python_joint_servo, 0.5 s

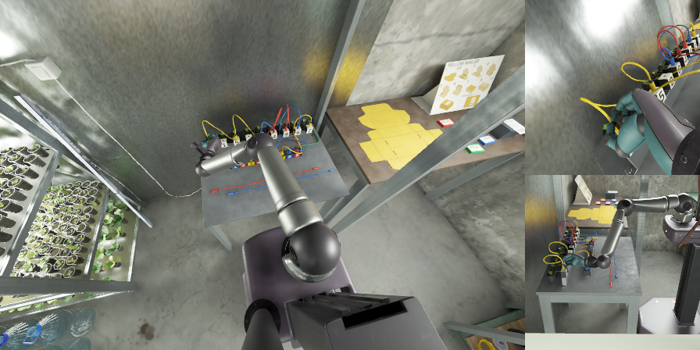R joints -9 93 47 62 22 -76 19, 755 279 125, 87 36 -33, 42 -89 15, 0, tips 18 32 106, 19 51 108, 6 43 74, -10 40 66, -21 39 59. Torso joints 745. Base. Head -12 58. Camera 11 140 856, 52 -11 -85, -21 -98 0
arm.servo_j([-0.154, 1.621, 0.822, 1.087, 0.381, -1.323, 0.333])
arm.gripper.move(0.000)
arm.move_thumb(0.018, 0.032, 0.106)
arm.move_index(0.019, 0.051, 0.108)
arm.move_middle(0.006, 0.043, 0.074)
arm.move_ring(-0.010, 0.040, 0.066)
arm.move_little(-0.021, 0.039, 0.059)
torso.move(0.745)
base.move(0.000, 0.000, 0.000)
head.move(-0.217, 1.013)

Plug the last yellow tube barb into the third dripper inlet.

arm.servo_j([-0.168, 1.650, 0.813, 1.059, 0.373, -1.319, 0.345])
arm.move_thumb(0.018, 0.044, 0.101)
arm.move_index(0.021, 0.042, 0.102)
arm.move_middle(0.006, 0.043, 0.069)
arm.move_ring(-0.010, 0.040, 0.061)
arm.move_little(-0.020, 0.040, 0.055)
